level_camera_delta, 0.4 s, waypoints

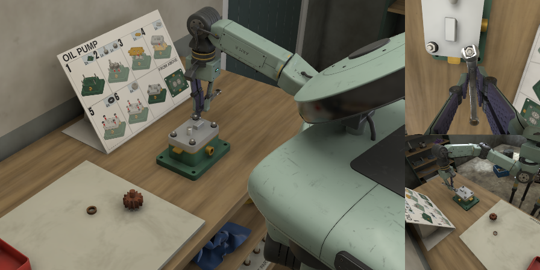R 7 739 1212, -1 100 1, -87 -1 49, 14. Base. Camera 848, 1 57 82, 100 -1 0

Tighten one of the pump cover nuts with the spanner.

R513500490499540500486 B500500500
